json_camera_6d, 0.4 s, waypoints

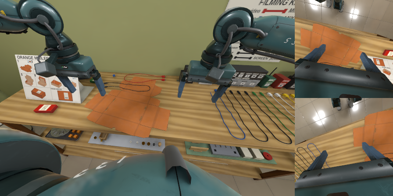R 180 -7 358, 0 72 70, -98 -15 15, 110. L -220 -27 359, 0 69 72, -99 -10 10, 110. Base. Head 12 44. Camera 507, 0 -72 -70
{"right": {"position": [0.180, -0.007, 0.358], "rotation": [-0.213, 0.680, -0.701, -0.977, -0.150, 0.152], "gripper": 0.110}, "left": {"position": [-0.220, -0.027, 0.359], "rotation": [-0.143, 0.712, -0.687, -0.990, -0.101, 0.101], "gripper": 0.110}, "base": [0.000, 0.000, 0.000], "head": [0.214, 0.770]}

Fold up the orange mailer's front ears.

{"right": {"position": [0.180, -0.007, 0.358], "rotation": [-0.214, 0.681, -0.701, -0.977, -0.149, 0.153], "gripper": 0.110}, "left": {"position": [-0.316, -0.027, 0.381], "rotation": [0.046, 0.760, -0.649, -0.998, 0.061, 0.001], "gripper": 0.110}, "base": [0.000, 0.000, 0.000], "head": [0.214, 0.770]}
